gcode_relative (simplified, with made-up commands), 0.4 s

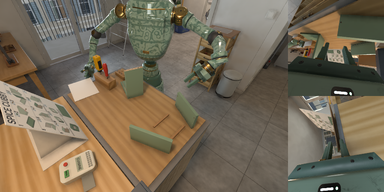R 489 -431 12, 94 35 1, 1 1 -100, 24. L 551 390 193, 29 -62 -73, 91 42 1, 44. Base. Camera 1257 353 704, -69 -23 -68, -32 95 -1

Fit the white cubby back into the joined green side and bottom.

T1 G91 G1 X39.6 Y9.7 Z0.8 A0.5 B0.0 C-0.4 S23.6
